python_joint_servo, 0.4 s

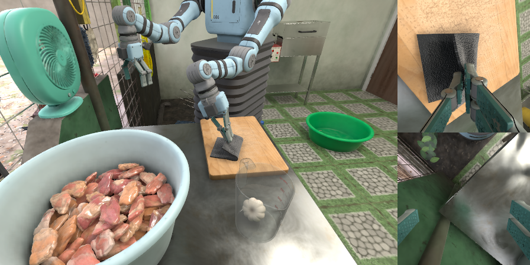R joints 60 -12 55 -7 -115 8, 527 -115 203, 0 0 -100, 0 100 0, 120. L joints 43 -2 55 -26 -106 19, 469 287 79, -14 40 -91, -37 83 42, 2. Torso joints 358. Camera 967 597 463, -63 -56 -54, -65 76 -3
right.servo_j([1.045, -0.218, 0.962, -0.121, -2.013, 0.138])
right.gripper.move(0.120)
left.servo_j([0.757, -0.037, 0.955, -0.452, -1.850, 0.340])
left.gripper.move(0.002)
torso.move(0.358)

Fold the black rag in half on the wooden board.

right.servo_j([1.045, -0.218, 0.962, -0.121, -2.014, 0.138])
left.servo_j([0.876, -0.086, 0.635, -0.453, -1.705, 0.459])
left.gripper.move(0.003)
